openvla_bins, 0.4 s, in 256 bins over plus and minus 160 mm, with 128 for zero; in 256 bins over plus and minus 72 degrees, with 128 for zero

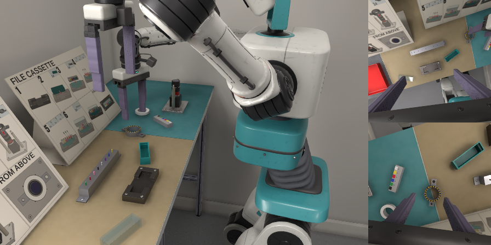R -178 -37 1109, -1 90 44, -59 35 -73, 76. L -163 -109 741, -2 90 44, 35 -41 84, 128. Base. Camera 1404, 2 -90 -44

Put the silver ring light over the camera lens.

125 138 129 129 125 127 151 128 128 128 128 128 128 255 128 128 128
